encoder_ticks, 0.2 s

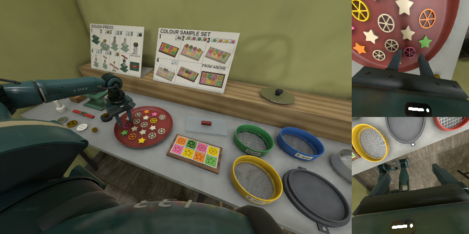R joints -15 123 28 131 -60 77 -130, 316 -271 221, 0 0 -100, 0 -100 0, 110. L joints 80 86 -93 100 -93 78 -91, 376 486 42, -1 1 -100, -96 27 1, 43. Torso joints 369. Base. Head 30 42. Camera 102 41 483, 65 37 -67, 49 -87 0
1873,3442,2369,3539,1368,2922,569,110,2962,3030,988,3187,988,2937,1011,43,369,0,0,2048,2385,2526

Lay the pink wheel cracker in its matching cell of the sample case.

1873,3442,2369,3539,1368,2922,569,110,2959,3028,986,3185,987,2933,1010,43,369,0,0,2048,2384,2526
